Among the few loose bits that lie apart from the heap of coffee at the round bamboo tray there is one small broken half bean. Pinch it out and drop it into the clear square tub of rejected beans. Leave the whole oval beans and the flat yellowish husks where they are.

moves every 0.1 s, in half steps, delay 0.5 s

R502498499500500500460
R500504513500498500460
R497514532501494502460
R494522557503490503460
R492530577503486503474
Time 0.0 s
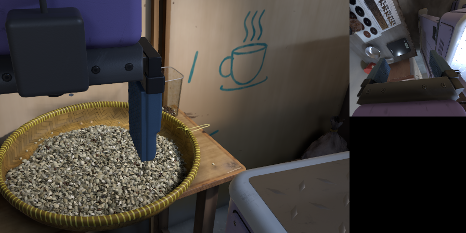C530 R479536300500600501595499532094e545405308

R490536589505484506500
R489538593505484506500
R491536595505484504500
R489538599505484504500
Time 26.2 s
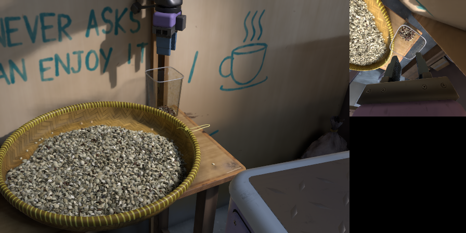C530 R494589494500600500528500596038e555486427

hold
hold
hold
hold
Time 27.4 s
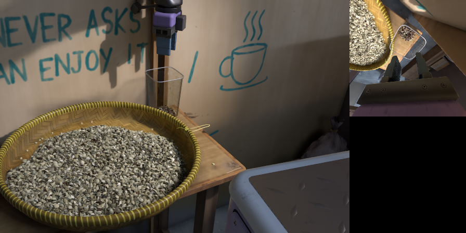C530 R494589494500600500528500596038e555486427

hold
hold
hold
hold
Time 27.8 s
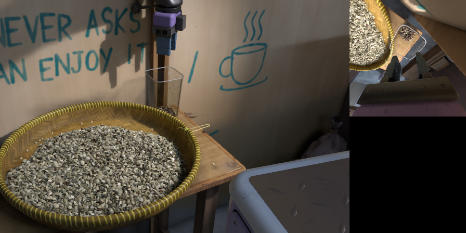C530 R494589494500600500528500596038e555486427

hold
hold
hold
hold
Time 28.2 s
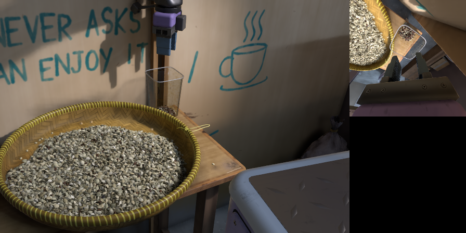C530 R494589494500600500528500596038e555486427

done
